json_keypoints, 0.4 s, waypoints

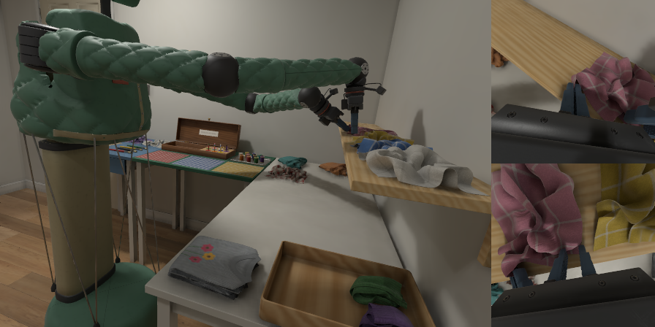R 1011 185 1122, 16 -1 -99, 0 -100 1, 22. L 987 302 1116, 74 40 -54, 47 -88 0, 2. Base. Camera 931 -849 1213, -29 92 -25, 94 32 8
{"right": {"points": [991.9, 185.3, 1240.4, 1011.0, 205.7, 1121.8, 1011.0, 163.5, 1122.0]}, "left": {"points": [897.4, 253.9, 1180.6, 991.7, 292.4, 1116.3, 981.4, 311.5, 1116.3]}, "base": [0.0, 0.0, 0.000]}

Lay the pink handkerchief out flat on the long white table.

{"right": {"points": [993.8, 185.3, 1237.8, 1008.2, 206.1, 1118.6, 1008.2, 163.9, 1118.7]}, "left": {"points": [897.6, 253.4, 1180.3, 991.8, 293.0, 1116.5, 982.3, 310.6, 1116.6]}}
